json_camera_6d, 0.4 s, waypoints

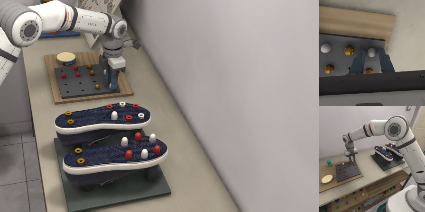R -170 -82 1488, -10 80 60, 50 56 -66, 28. Base. Camera 1663, 10 -79 -60
{"arm": {"position": [-0.170, -0.082, 1.488], "rotation": [0.860, -0.237, 0.453, 0.502, 0.556, -0.662], "gripper": 0.028}, "base": [0.000, 0.000, 0.000]}

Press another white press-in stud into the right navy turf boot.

{"arm": {"position": [-0.170, -0.081, 1.488], "rotation": [0.860, -0.236, 0.453, 0.502, 0.555, -0.663], "gripper": 0.000}, "base": [0.000, 0.000, 0.000]}
